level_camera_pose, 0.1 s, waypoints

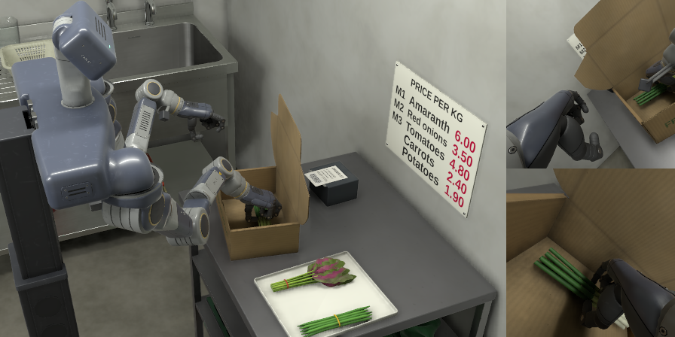R 32 1230 1589, 12 99 -3, 98 -11 18, 21, tips 16 21 108, 17 68 109, 6 45 63, -10 42 56, -22 42 51. L -133 1057 1793, 34 94 5, -93 34 -13, 26, tips 17 -18 106, 16 -75 107, 6 -44 74, -10 -40 66, -21 -39 60. Base. Camera 1247, 0 55 84, 100 0 0
R508808647512599497598489518021t500500500i500500500m500500500r500500500l500500500 L467764698534594505407534487026t500500500i500500500m500500500r500500500l500500500 B500500500

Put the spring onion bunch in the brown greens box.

R508811647513599497597488519007t499503498i501492496r500501500l501499501 Li499501500m499500500l500500499
